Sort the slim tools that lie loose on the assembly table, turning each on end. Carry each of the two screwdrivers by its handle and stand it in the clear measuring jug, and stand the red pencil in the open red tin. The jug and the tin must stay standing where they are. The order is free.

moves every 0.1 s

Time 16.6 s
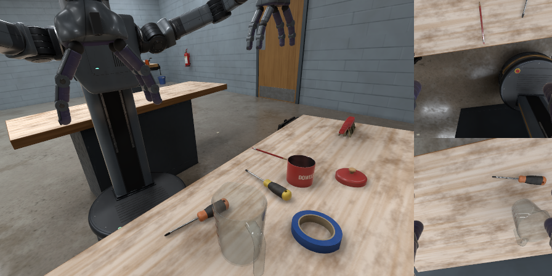C523 R449518356500600500583500556151t522413676i522587676m478587676r478413676e346466378 L558497455500600500417500444151t522588676i522412676m478412676r478588676e519453551

Rt500501500i500499500m500499500r500501500
R504505503500499500500t500509500i500491500m500491500r500509500
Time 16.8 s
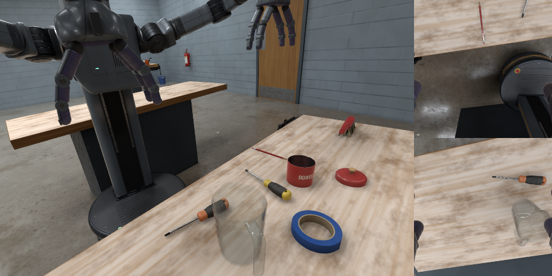C523 R449518356500600500583500556151t522414676i522586676m478586676r478414676e346466378 L558497455500600500417500444151t522588676i522412676m478412676r478588676e519453551

R511513507500498500500t500512500i500488500m500488500r500512500
R518520511499493501500t500511500i500489500m500489500r500511500 L500500500
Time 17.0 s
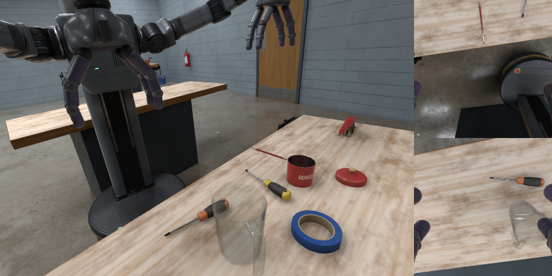C523 R452522358500600500581500558134t522423676i522577676m478577676r478423676e348467378 L558496455500600500417500444151t522588676i522412676m478412676r478588676e519453550

R523524513499488501500t500507499i500490499m500490499r500510499
R522525513498484501500t500505500i500489500m500489500r500511500
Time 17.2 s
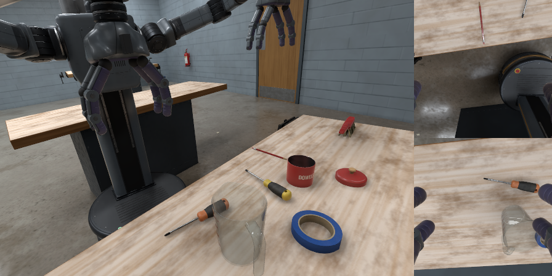C523 R458528361499600499574502567123t522428676i522570676m478570676r478430676e353469378 L558497455500600500417500444151t522588676i522412676m478412676r478588676e519453550

R519523512498482501500t500505500i500489500m500489500r500511500
R517520511498482501500t500507500i500488500m500488500r500512500
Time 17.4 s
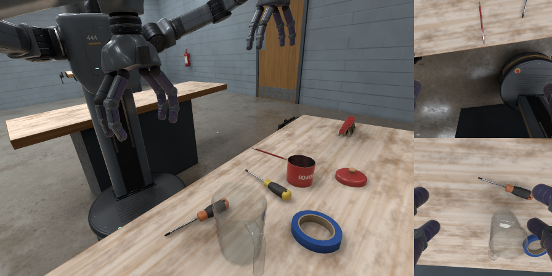C523 R462532363498600498564503577113t522431676i522563676m478563676r478437676e357470379 L558497455500600500417500444151t522588676i522412676m478412676r478588676e519453550

R517519511498482501500t500508500i500489500m500489500r500511500
R517519511498481501500t500508500i500489500m500489500r500511500
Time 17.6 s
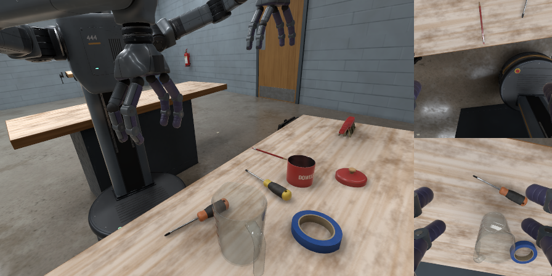C523 R465537365497600496553505585101t522436676i522556676m478556676r478444676e361472380 L558496455500600500417500444151t522588676i522412676m478412676r478588676e519453550

R517520511497481501500t500508500i500488500m500488500r500512500
R517520511497482501500t500509500i500488500m500488500r500512500
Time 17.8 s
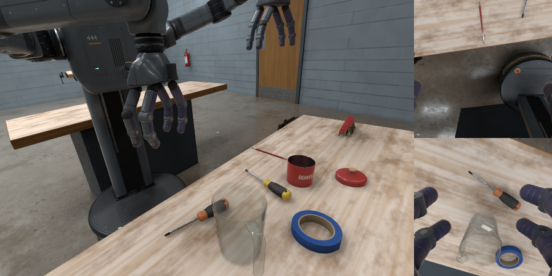C523 R469541368497600493539507592088t522442676i522549676m478549676r478451676e365473381 L558497455500600500417500444151t522588676i522412676m478412676r478588676e519453551

R517519511498482500500t500509500i500488500m500488500r500512500
R517519511498482500500t500509500i500488500m500488500r500512500
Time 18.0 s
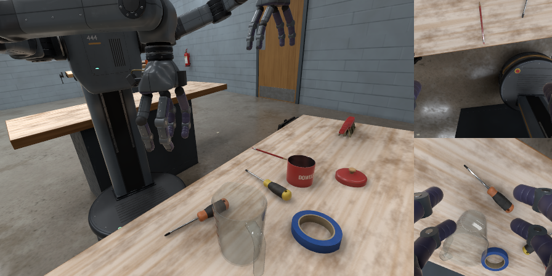C523 R473545370497600492526509596075t522448676i522542676m478542676r478458676e368475382 L558497455500600500417500444151t522588676i522412676m478412676r478588676e519453551

R517519511497482500500t500510500i500495500m500495500r500505500
R517519510497482500500t500512500i500495500m500495500r500505500
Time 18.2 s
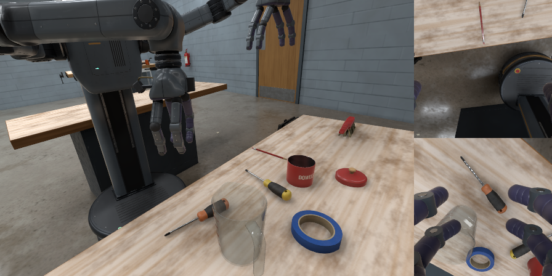C523 R477550372498599489512511599064t522454676i522538676m478538676r478462676e372476383 L558497455500600500417500444151t522588676i522412676m478412676r478588676e519453551

R516519510497482500500t500512500i500496500m500496500r500504500
R516520510497481499500t500501500i500497500m500497500r500502500
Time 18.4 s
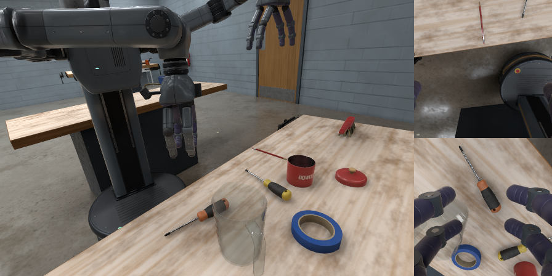C523 R481554374499599487498513599054t522462676i522535676m478535676r478465676e375478384 L558497455500600500417500444151t522588676i522412676m478412676r478588676e519453551

R515521509498481499500t500508498i500484496m500484496r500516496
R515521508498482499500t500505500i500499500m500499500r500502500
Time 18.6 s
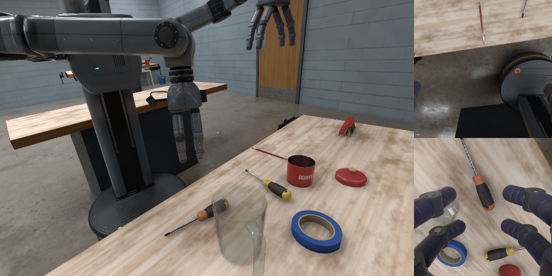C523 R484559376502599486484514598045t522464675i522528674m478528674r478472674e377480385 L558497455500600500417500444151t522588676i522412676m478412676r478588676e519453550

R515522507497482499500t500510498i500489497m500489497r500512497
R515526507498482499500t500501501i500506502m500506502r500494502
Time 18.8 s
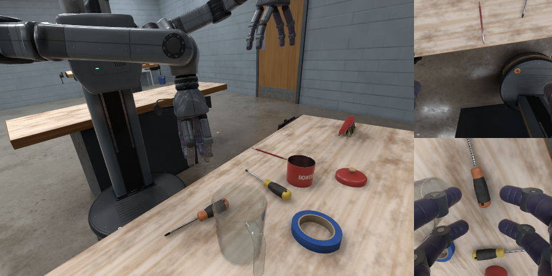C523 R488564378504599484470516594038t522469675i522526674m478526674r478474674e380482386 L558497455500600500417500444151t522588676i522412676m478412676r478588676e519453550

R515530505498482498500r500494501
R516537502498485498500
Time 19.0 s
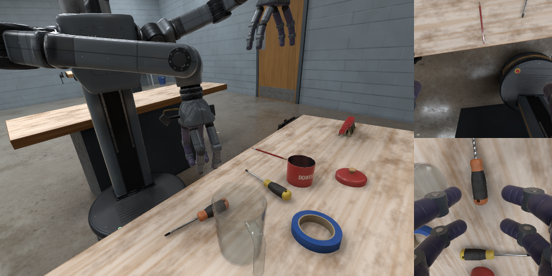C523 R492571378507598484458518589045t522467676i522532676m478532676r478468676e382485387 L558497455500600500417500444151t522588676i522412676m478412676r478588676e519453551

R517545499498490499500i500503500m500503500
R516547496499495499500
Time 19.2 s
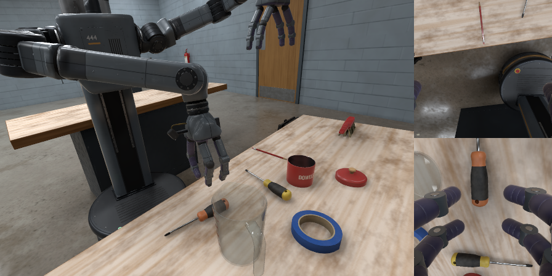C523 R495582378508598484453518586047t522467676i522533676m478533676r478467676e386490390 L558496455500600500417500444151t522588676i522412676m478412676r478588676e519453551

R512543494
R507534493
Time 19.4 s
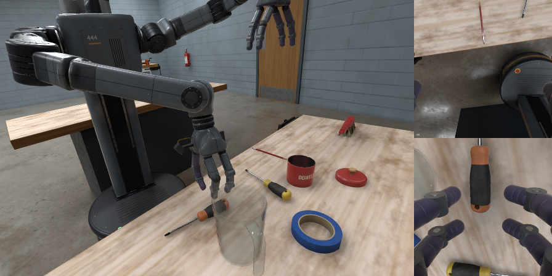C523 R498591376508598484452518586047t522467676i522533676m478533676r478466676e390495394 L558497455500600500417500444151t522588676i522412676m478412676r478588676e519453551

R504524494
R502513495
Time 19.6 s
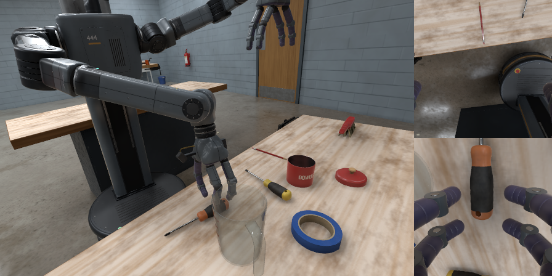C523 R499595375509598484452519586047t522467676i522533676m478533676r478466676e392498396 L558497455500600500417500444151t522588676i522412676m478412676r478588676e519453551

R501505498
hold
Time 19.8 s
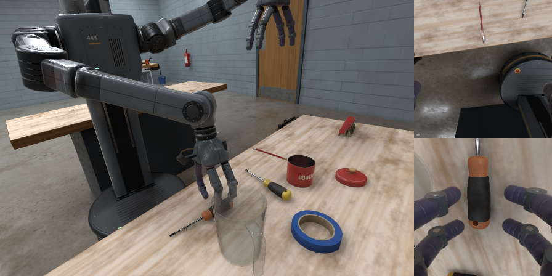C523 R499596375509598483453519586047t522467676i522533676m478533676r478466676e392499396 L558497455500600500417500444151t522588676i522412676m478412676r478588676e519453551

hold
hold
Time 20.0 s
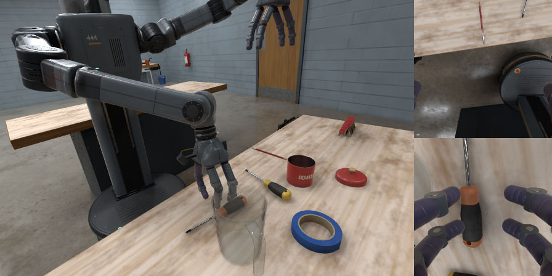C523 R499596375509598483453519586047t522467676i522533676m478533676r478466676e392499396 L558497455500600500417500444151t522588676i522412676m478412676r478588676e519453551

hold
R505500503
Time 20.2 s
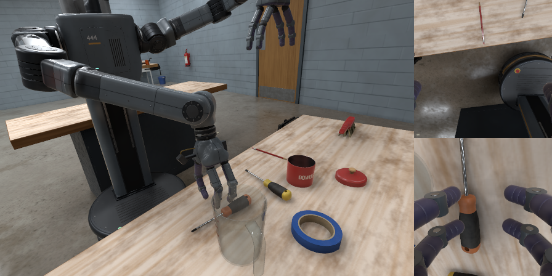C523 R499596375509598483453519586047t522467676i522533676m478533676r478466676e392499396 L558497455500600500417500444151t522588676i522412676m478412676r478588676e519453551

R510500507500499499500
R516499509500499498500
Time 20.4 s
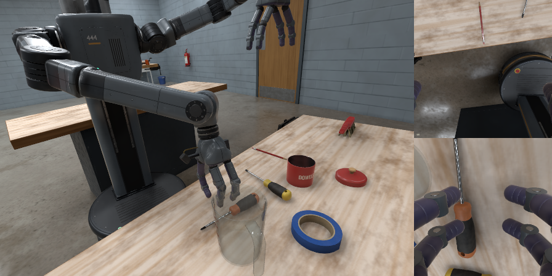C523 R502596377510598483452520586047t522467676i522533676m478533676r478466676e394499398 L558497455500600500417500444151t522588676i522412676m478412676r478588676e519453550

R519499509499499497500
R519499506499499497500
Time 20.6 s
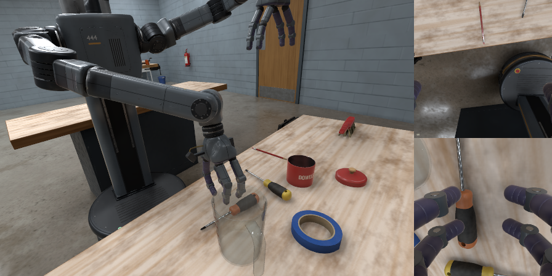C523 R507596378513598483452521585047t522467676i522533676m478533676r478466676e397500400 L558497455500600500417500444151t522588676i522412676m478412676r478588676e519453550

R516499501500499497500
R513498498500499497500
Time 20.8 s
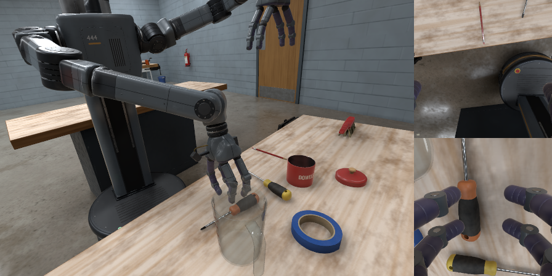C523 R510595378515598483452522585047t522467676i522533676m478533676r478466676e399500403 L558497455500600500417500444151t522588676i522412676m478412676r478588676e519453550

R509498496
R505499497
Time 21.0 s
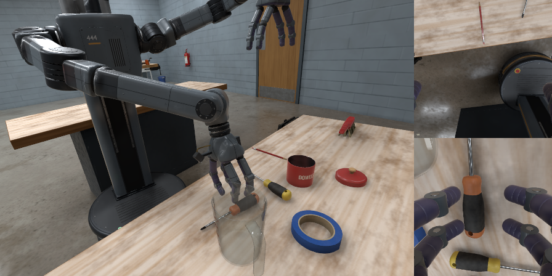C523 R512595377515597483452522585047t522467676i522533676m478533676r478466676e401501404 L558497455500600500417500444151t522588676i522412676m478412676r478588676e519453550

hold
hold
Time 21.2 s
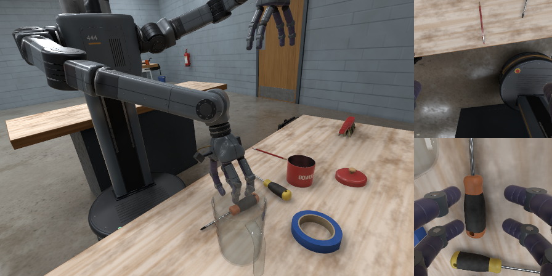C523 R512595377515597483452522585047t522467676i522533676m478533676r478466676e401501405 L558497455500600500417500444151t522588676i522412676m478412676r478588676e519453550

hold
hold
hold
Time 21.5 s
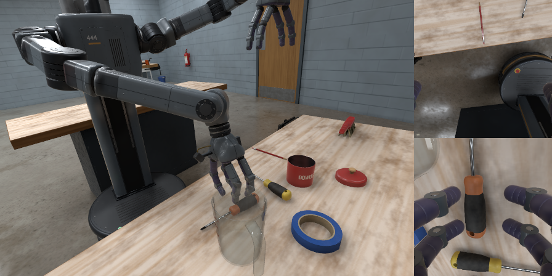C523 R512595377516597483452523585047t522467676i522533676m478533676r478466676e401501404 L558497455500600500417500444151t522588676i522412676m478412676r478588676e519453550

R497489504 L496508492500499500500t500492500i500509500m500509500r500491500e503505495
R494478509 L492517482500498500500t500488500i500512500m500512500r500488500e505506488
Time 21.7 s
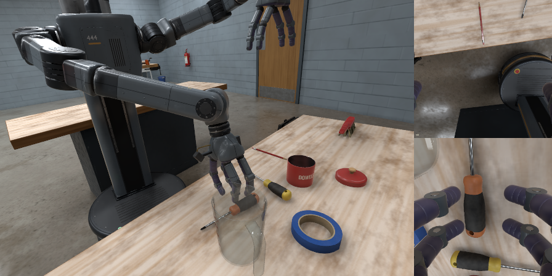C523 R511593378516597483452523585047t522467676i522533676m478533676r478466676e400500403 L558498453500600500418500443151t522585676i522415676m478415676r478585676e519454550

R489467511 L487526472500495500500t500489500i500511500m500511500r500489500e504501483
R483461512501500501500 L484531465500491500500t500492500i500511500m500511500r500489500
